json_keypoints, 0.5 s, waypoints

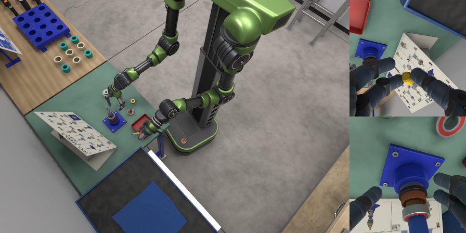R 567 -138 944, 32 32 -89, -61 79 7, 64, tips 0 -41 145, 12 40 147, -12 40 146. L 525 182 1131, 51 -27 -82, 75 61 26, 12, tips 0 12 146, 12 -24 147, -12 -11 147. Base. Camera 592 595 2257, -23 -33 -92, -86 51 3
{"right": {"points": [528.1, -176.2, 1051.1, 592.1, -170.7, 941.4, 541.2, -104.6, 946.9], "thumb": [0.0, -40.9, 145.1], "index": [11.5, 39.8, 146.8], "middle": [-11.5, 39.8, 146.4]}, "left": {"points": [463.9, 215.0, 1228.9, 536.8, 191.9, 1135.0, 512.5, 172.2, 1126.6], "thumb": [0.0, 12.0, 145.8], "index": [11.5, -23.7, 146.6], "middle": [-11.5, -11.1, 147.5]}, "base": [0.0, 0.0, 0.000]}

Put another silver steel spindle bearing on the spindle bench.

{"right": {"points": [559.0, -141.3, 1055.2, 632.7, -131.0, 952.1, 589.4, -59.6, 962.6], "thumb": [0.0, -41.2, 145.1], "index": [11.5, 40.7, 146.8], "middle": [-11.5, 39.5, 146.4]}, "left": {"points": [464.1, 214.3, 1229.2, 532.1, 188.1, 1133.4, 517.2, 175.9, 1128.2], "thumb": [0.0, 4.4, 142.9], "index": [11.5, -23.6, 146.9], "middle": [-11.5, 0.5, 143.1]}, "base": [0.2, 0.2, 0.001]}
